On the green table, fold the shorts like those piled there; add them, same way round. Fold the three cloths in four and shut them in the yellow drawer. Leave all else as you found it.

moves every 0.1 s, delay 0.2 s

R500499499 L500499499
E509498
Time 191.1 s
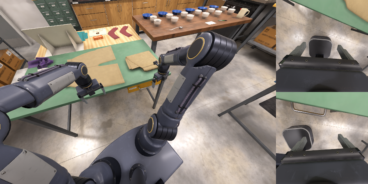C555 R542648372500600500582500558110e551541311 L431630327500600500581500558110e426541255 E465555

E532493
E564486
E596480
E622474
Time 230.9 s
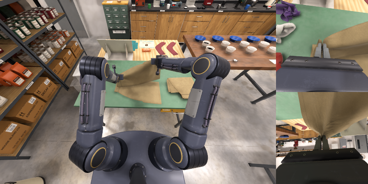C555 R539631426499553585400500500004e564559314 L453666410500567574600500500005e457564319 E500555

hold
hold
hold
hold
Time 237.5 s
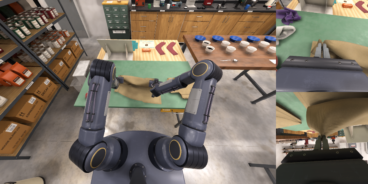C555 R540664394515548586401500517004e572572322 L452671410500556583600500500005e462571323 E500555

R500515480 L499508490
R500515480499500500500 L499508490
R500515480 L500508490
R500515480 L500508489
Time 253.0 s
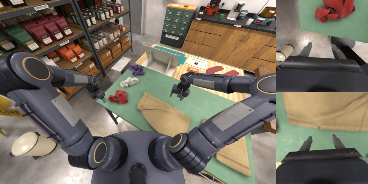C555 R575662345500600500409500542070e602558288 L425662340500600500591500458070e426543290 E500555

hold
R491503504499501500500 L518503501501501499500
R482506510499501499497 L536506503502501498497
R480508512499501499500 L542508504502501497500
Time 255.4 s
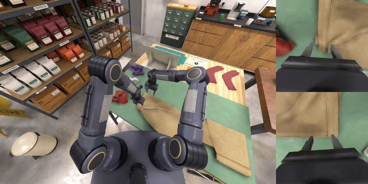C555 R528687373503599490413507549061e573587329 L503687346514598511587493451060e470559312 E500555

hold
R499499499
hold
L499499499
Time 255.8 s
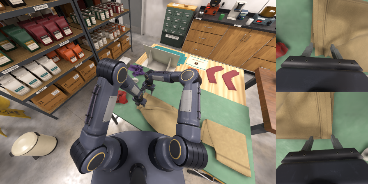C555 R524691376503600490413507549061e568593332 L506691345514598512587493451060e475563313 E500555

hold
R499500498 L499500499
R499502498 L499503498
R499504498500501500500 L499505498
R499505498 L499505498
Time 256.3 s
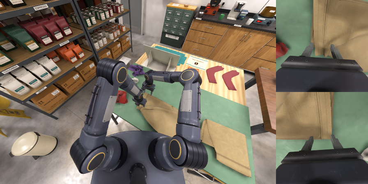C555 R524692376502600491413507549061e568593332 L506692345515598512587493451060e475563314 E500555

R499505498 L500505498
R499505497 L500505498
R499504497 L500505498
R499504498 L499504498
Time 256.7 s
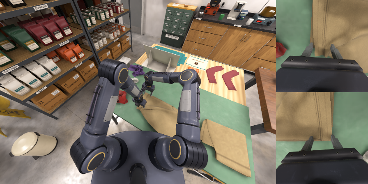C555 R523694375502600490414507550061e568594332 L506694345515598511587493451060e476564314 E500555

R499504498 L499504498
R499504499 L499504498
R499504499 L500504499
R500503499 L500503499
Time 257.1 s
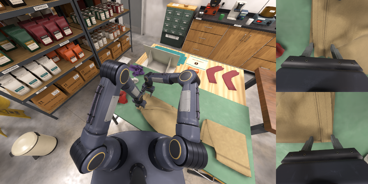C555 R523696375502600490414507550061e567595333 L506696344515598511587493451060e477566315 E500555

R500503499 L500503499
R500503499 L499503499
R500503499 L499504499
R500503499 L500504499
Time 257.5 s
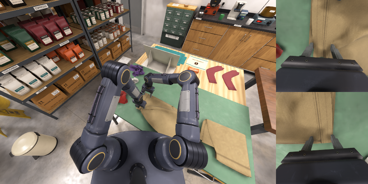C555 R523698375502600490414507550061e567596333 L506698344515598512587493451060e477568316 E500555

R500499499 L499499499
hold
hold
hold
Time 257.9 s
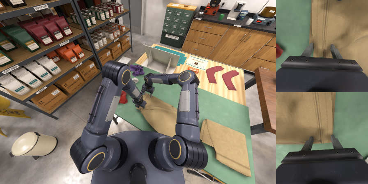C555 R523698375502600491414507550061e567596333 L506698344514598512587493451060e477567316 E500555

hold
L500500499
hold
R500501499 L500501499
R500502499
L500502499
R500502499
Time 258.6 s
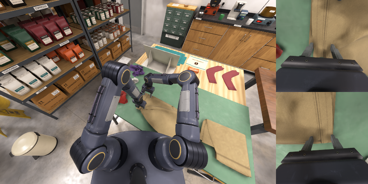C555 R523698375502600490414507550061e567596333 L506698344514598512587493451060e477568316 E500555

hold
R500503499500500499494 L500502499500500500494
R501503499 L501502498500500499500
R502503498499500499490 L501502498499500499490
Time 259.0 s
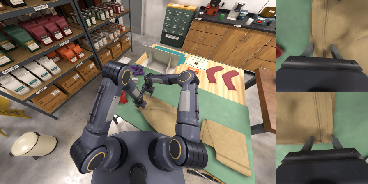C555 R523698375502600491414507550060e567596333 L506698344514598512587494451060e478568316 E500555

R502502498 L502502498499500499500
R502502497499500499494 L502502497499500498495
R503503497 L502502497
R503502497499500498495 L502502497499500499494
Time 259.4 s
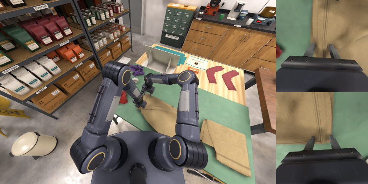C555 R524698375503599490414507550045e567596333 L506698344515598512587493451046e478568316 E500555

R503502497
R503503497499500499495 L502502497499500499495
R503503497 L503502497
R504503497499500499494 L503502496499500498495
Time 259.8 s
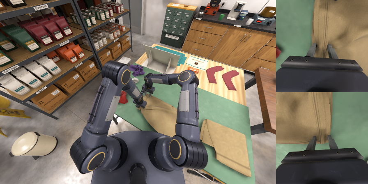C555 R524698374504599490414509550036e567596333 L507698344515598511587492451035e478568316 E500555

R504503497499500498500
R503502497499500498495 L502502497499500499494
R503503497 L502503497499500499500
R503503497500500499494 L502502497499500499495
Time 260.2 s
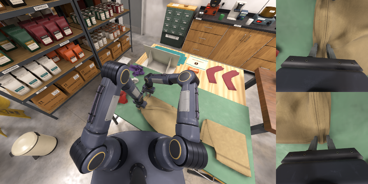C555 R525699374505599489414510550026e567596333 L508698343517598511587490451025e477568317 E500555

R503503497 L502502496
R503503497499500499494 L502502497499500499495
R503503497 L502503497
R503503498499500499495 L502502497499500499494
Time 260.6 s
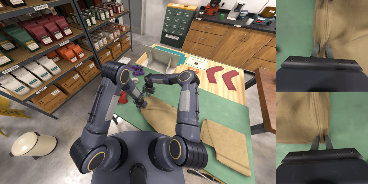C555 R526699373506599489414511550016e567596333 L509698343518598510586489451016e477568317 E500555

R503503497499500498500 L502502496
R503503498499500498495 L501503497499500499496
R503503497 L502502497
R503503497500500499494 L502502496499500499495
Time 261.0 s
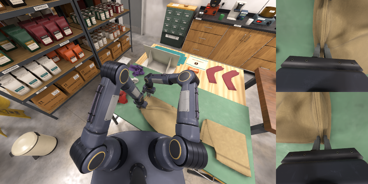C555 R527698373507599488414513549011e567596333 L510698342519598510586488451009e476568318 E500555

R504503497500500499494 L503503496
R503503498500500499495
R503503498 L501502497
hold
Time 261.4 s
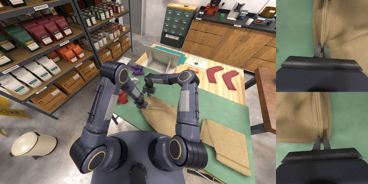C555 R528698372508599488414514549010e567595333 L510698342520598509586487451008e476569318 E500555

hold
hold
L500503497
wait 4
R503491498499500500500 L501491496
R505479498 L501479495498500499500
R505473498 L503473495
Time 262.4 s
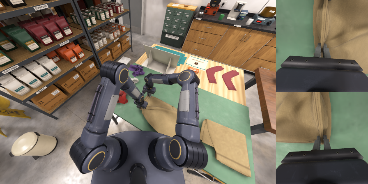C555 R528698372509599487414514549010e567595333 L510698342520598509586487451007e476569318 E500555

R506471497 L504472494
R507472496500500499500 L506473494
R507471497 L506472494
R507472497 L506473494
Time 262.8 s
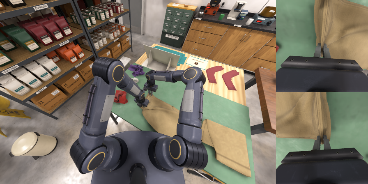C555 R530685370509599486414514549010e570586329 L513685340521597508586485451007e472559311 E500555

R507471497 L506472494
R507471496 L506472494
R507471496 L505472494
R507472497 L505472495
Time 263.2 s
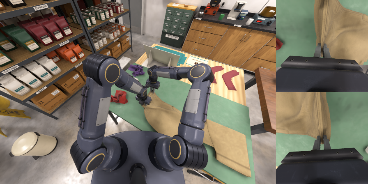C555 R533673369509599486414515549010e573578325 L516673338521597508586486451007e470551304 E500555

R506474497 L505474495
R504483498 L503484496
hold
hold
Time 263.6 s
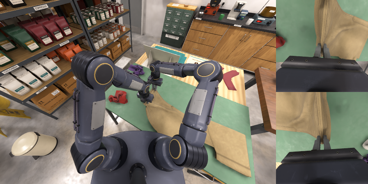C555 R535664368509599486414514549010e575572321 L518664337521597508586485451007e468547299 E500555

L499499498
hold
hold
hold
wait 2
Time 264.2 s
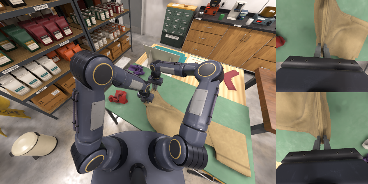C555 R536663367509599486414515549010e575572321 L518663337521597508586485451007e468546298 E500555

hold
R503485499501500501500 L502486497500501501500
R507472497502500501500 L506472495501501502500
R509466495502500501500e512485484 L508466493
R508466495502500501500 L507467493501500502500
R508468496502500502500 L506468495501500502500
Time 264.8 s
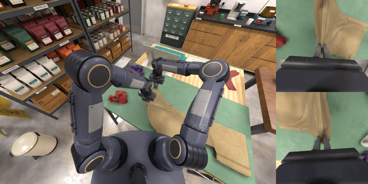C555 R537656366508599487414513549010e577569318 L520656336519598509586487451007e467544295 E500555

R508466496 L507466495501500502500
R508467495501500501500 L508466494
R507466495502500501500 L508466494501500502500
R507467495502501502500 L507467495501501502500
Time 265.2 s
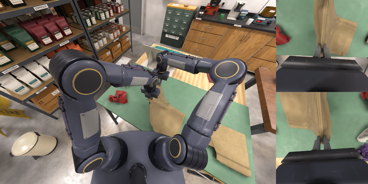C555 R541642365505599489414510549010e581562311 L523642334517598510586490451007e465540287 E500555

R508466495 L506467496501502502500
R507466495501503502500 L504468496501503501500
R507467495502505502500 L502468497502504501500
R507468495502505501500 L501467498502505502500
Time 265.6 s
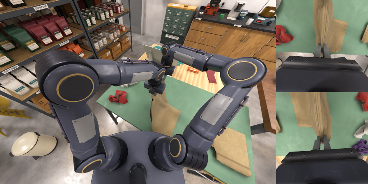C555 R545626363502600491415506552010e583555301 L527626333514598511585494448007e463536280 E500555

R507467495501505501500 L501467498501506502500
R506466495501505502500 L500467498501506502500
R506467495501506502500 L500468498501505502500
R507467494501506501500 L501467498501506502500
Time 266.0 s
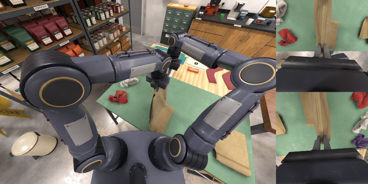C555 R548612361498600493419502558010e584550295 L527612332512598512581497442007e460535278 E500555

R507469495502506501500 L501469498501506501500
R504473495502507501500 L497473501502508501500
R501480495502509501500 L493479504502509501500
R500483496502511501500 L492483505502510502500
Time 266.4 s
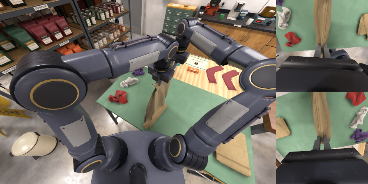C555 R550601359496600496424500565010e584547290 L528600332512598513576500435007e460535277 E500555

R499484496502511502500 L491484506502511502500
R499484495502511502500 L491483506502511501500
R499484495502511501500 L491483505502511501500
R498484496501510501500 L491484505502511501500
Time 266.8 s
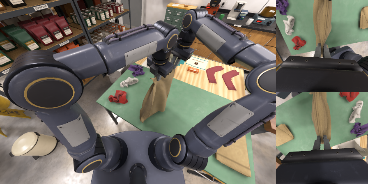C555 R551593358493600499435496576010e583545286 L525593335511598514565504424007e458535277 E500555

R499484496501510501500 L491484506501511501500
R499484496502511501500 L491484506501511501500
R499484495502511501500 L491485506502511502500
R498488495502510501500 L492488505503511501500
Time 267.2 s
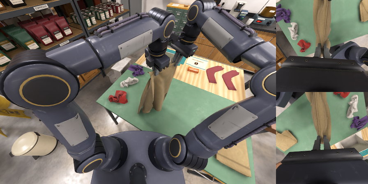C555 R551586356491600502448493585010e583543283 L521586338512598514552506415007e455535278 E500555

R497491495502511501500 L492491506502511501500
R496494495502511501500 L491493507502511501500
R496496495503510500500 L491496507502511501500
R495497495503510500500 L492497507503511500500
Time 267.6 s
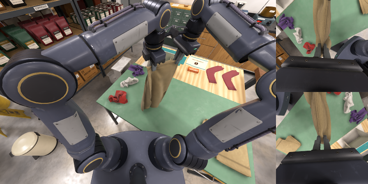C555 R550582354490599508466489593010e582541278 L518582342513598516534510407007e453535280 E500555

R495497495503511500500 L492496507503511500500
R495497495502511501500 L492496507502511501500
R495497495502510501500 L492496508502511501500
R496496495502510500500 L492497508503511501500
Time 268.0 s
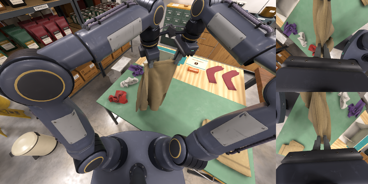C555 R548581353491599513479486597010e581539275 L515581345514598517521514403007e451535280 E500555

R496496495503510500500 L492497506503510500500
R497498497502506500500 L495497503501506500500
hold
R500499499 L499499499
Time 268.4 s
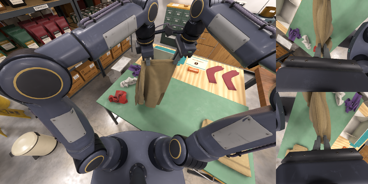C555 R547580351493598517494482598010e580538270 L512580349516597518505517402007e450536282 E500555

R500499499500500500500
hold
hold
hold
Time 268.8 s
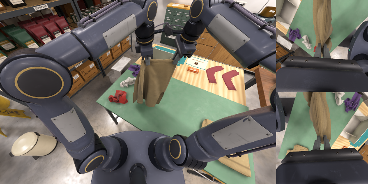C555 R547580351493598517494483598010e580538270 L512580349516597517505517402007e449536282 E500555

hold
hold
hold
hold
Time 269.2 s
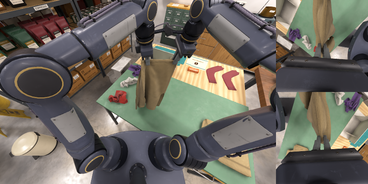C555 R547580351493598517494483598010e580538271 L512580349516597518505517402007e449536282 E500555

hold
hold
hold
hold
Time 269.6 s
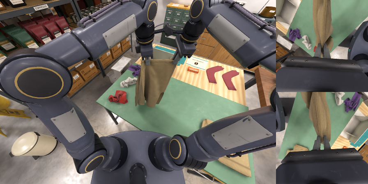C555 R547580351493598517494483598010e580538271 L512580349516597518505517402007e449536282 E500555

hold
hold
hold
hold
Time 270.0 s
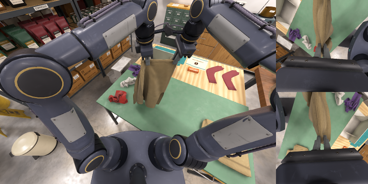C555 R547580351493598517494483598010e580538271 L512580349516597518505517402007e449536282 E500555

hold
hold
hold
hold
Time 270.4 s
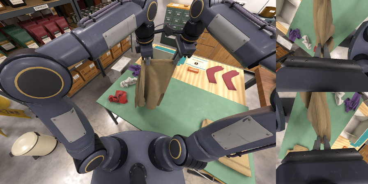C555 R547580351493598517494483598010e580538271 L512580349516597517505517402007e449536282 E500555

hold
hold
hold
hold
